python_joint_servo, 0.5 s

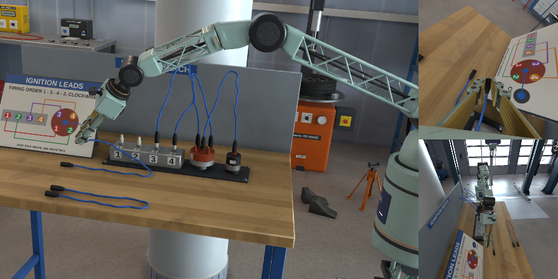R joints -6 65 51 -15 29 -7, 1274 81 106, 59 -7 -80, 30 -91 30, 17. Torso joints 162. Base. Camera 604 1558 692, 12 -93 -34, -99 -15 7
arm.servo_j([-0.100, 1.133, 0.894, -0.267, 0.505, -0.118])
arm.gripper.move(0.017)
torso.move(0.162)
base.move(0.000, 0.000, 0.000)

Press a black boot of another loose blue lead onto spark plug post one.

arm.servo_j([-0.131, 1.122, 0.841, -0.388, 0.691, -0.361])
arm.gripper.move(0.000)
